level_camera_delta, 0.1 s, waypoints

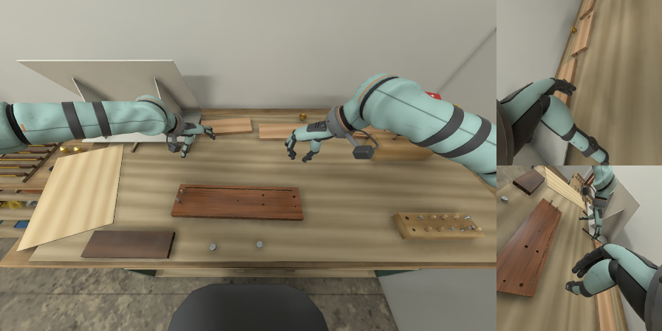R 132 337 292, -1 100 0, -90 -1 43, 17, tips 12 24 105, 17 53 106, 4 54 105. L -166 422 412, -6 100 6, -68 0 -73, 81, tips 13 23 96, 18 -98 99, 3 -98 100. Base. Head 0 42. Camera 480, 0 79 62, 100 0 0

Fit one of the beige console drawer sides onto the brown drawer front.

R500500500500501500501t500500500i500499499m499500500 L519498538499475498500t500494503i500502502m500501501 B500501500 E501500
